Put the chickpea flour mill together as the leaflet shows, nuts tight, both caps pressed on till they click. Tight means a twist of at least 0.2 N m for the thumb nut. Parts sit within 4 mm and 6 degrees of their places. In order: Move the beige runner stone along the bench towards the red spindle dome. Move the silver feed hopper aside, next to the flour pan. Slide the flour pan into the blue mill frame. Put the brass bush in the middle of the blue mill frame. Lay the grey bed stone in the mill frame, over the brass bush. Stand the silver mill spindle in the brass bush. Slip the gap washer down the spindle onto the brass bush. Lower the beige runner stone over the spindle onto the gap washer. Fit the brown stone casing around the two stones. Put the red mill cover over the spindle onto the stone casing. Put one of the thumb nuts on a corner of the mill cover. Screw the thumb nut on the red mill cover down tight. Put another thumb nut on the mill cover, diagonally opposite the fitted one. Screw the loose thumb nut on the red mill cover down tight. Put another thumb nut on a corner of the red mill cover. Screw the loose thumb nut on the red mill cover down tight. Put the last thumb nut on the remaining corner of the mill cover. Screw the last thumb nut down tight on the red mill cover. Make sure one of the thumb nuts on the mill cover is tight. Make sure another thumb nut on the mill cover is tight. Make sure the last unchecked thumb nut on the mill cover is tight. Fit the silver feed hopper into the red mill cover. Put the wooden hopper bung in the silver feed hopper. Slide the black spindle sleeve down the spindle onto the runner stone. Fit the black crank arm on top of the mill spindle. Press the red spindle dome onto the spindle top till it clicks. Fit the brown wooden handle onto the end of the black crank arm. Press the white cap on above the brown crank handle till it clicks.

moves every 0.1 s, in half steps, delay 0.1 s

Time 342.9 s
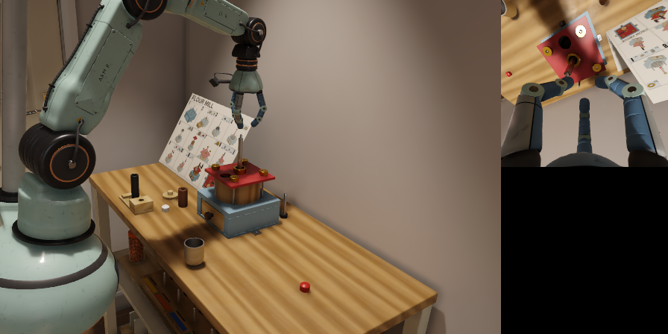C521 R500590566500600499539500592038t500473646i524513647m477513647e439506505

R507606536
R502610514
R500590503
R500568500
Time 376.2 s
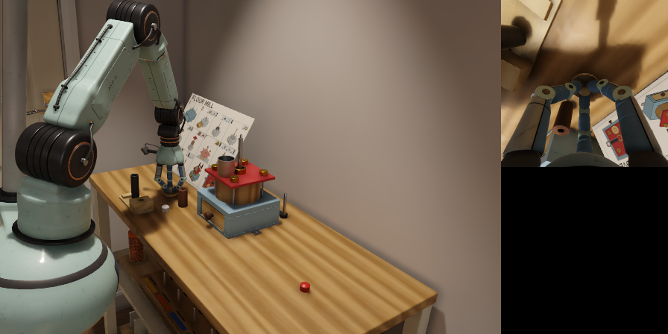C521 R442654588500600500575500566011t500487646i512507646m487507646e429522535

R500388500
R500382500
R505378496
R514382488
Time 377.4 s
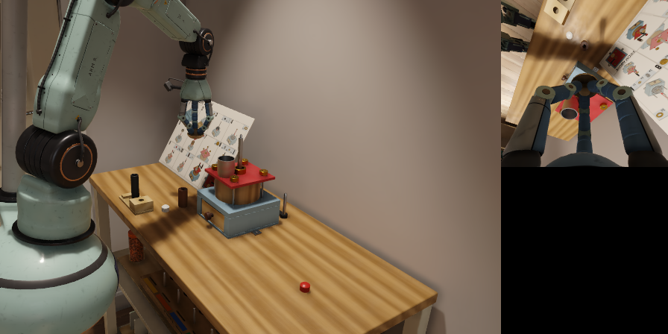C521 R464597570499600500578500562011t500487646i512507646m487507646e425499500

R589502427498506499500
R581504434498506499500
R557512456
R530520478
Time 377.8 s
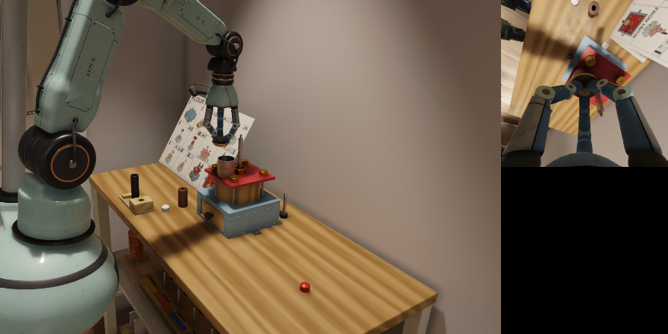C521 R486597551499600500582501557011t500487646i512507646m487507646e430499495

R511518493
hold
hold
hold
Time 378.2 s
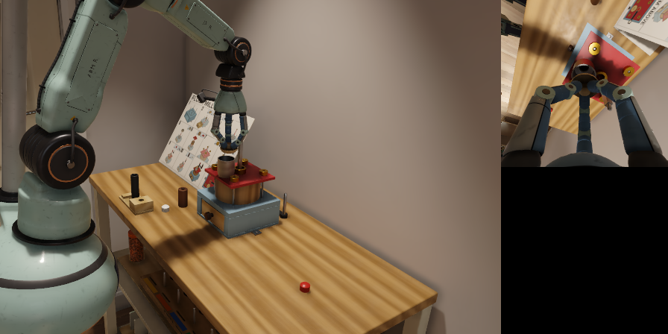C521 R489600548499600500582501557011t500487646i512507646m487507646e432500496

hold
R500502500498502499500
R498504499
R497508500
R496510502
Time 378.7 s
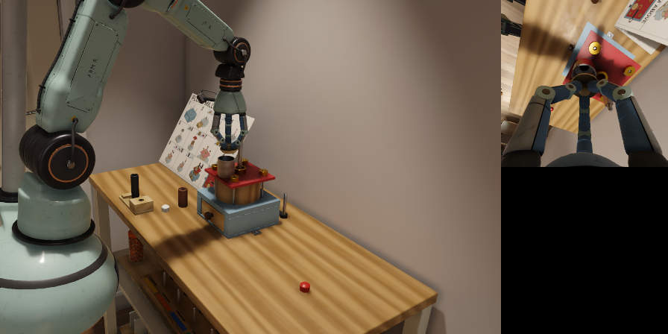C521 R489600548500600499583501556011t500487646i512507646m487507646e432500496

R494512501
R496510499497500500500
R497510500i485493492m515491491
R497512500
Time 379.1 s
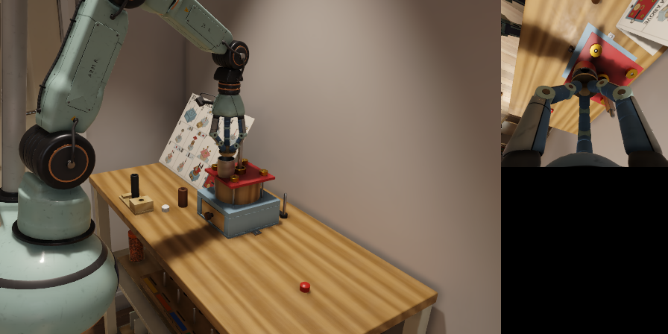C521 R488603548500600498583501556011t500487646i512507646m487507646e432500497

R497512500
R500510500
R500510500
R500512500
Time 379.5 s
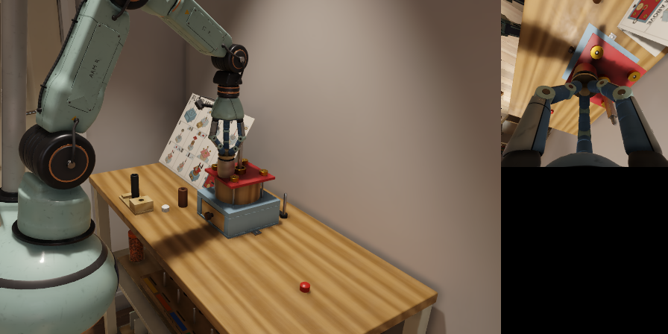C521 R488605548500600498583501556011t500487646i512507646m487507646e433501498

R500512500
R500510500
hold
R500500500
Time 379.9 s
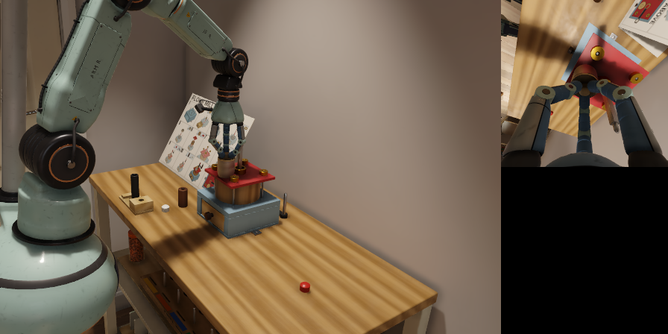C521 R488607548500600498583501556011t500487646i512507646m487507646e433501498

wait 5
Rt500510495i488494494m512493493
Rt500504498i495498498m505497498
Rt500499500i501500500m499500500
Rt500497500i503501500m498501500
Rt500495500i504502500m496502500
Rt500489500i509505500m492505500
